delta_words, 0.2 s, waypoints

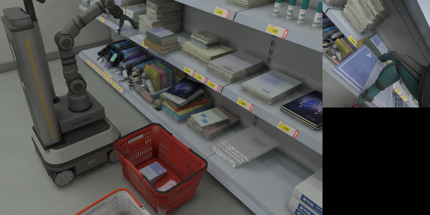R -200 607 1705, 7 100 -4, 82 -3 57, 81, tips 13 -18 99, 18 95 101, 4 95 103. Base. Camera 1378, 0 56 83, 100 0 0

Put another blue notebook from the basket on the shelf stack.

R right 0t500525506i499481505m500491501 B551506501
